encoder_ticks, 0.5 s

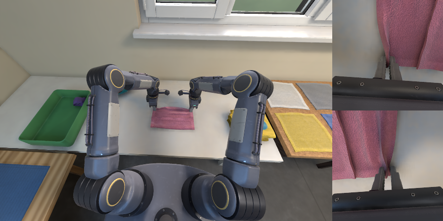R joints 0 61 9 74 -33 56 -64, 560 -141 15, -7 1 -100, 100 1 -7, 12. L joints -8 62 0 74 -24 54 -64, 556 108 15, -7 -1 -100, -100 -2 7, 7. Torso joints 525. Base. Head 3 55. Camera 46 3 728, 57 3 -82, 5 -100 0
2053,2742,2148,2895,1669,2680,1322,12,1958,2753,2053,2892,1772,2657,1319,7,525,0,0,2048,2081,2674

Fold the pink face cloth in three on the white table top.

2047,2725,2145,2917,1666,2673,1333,7,1953,2733,2050,2920,1768,2640,1328,8,525,0,0,2048,2082,2674
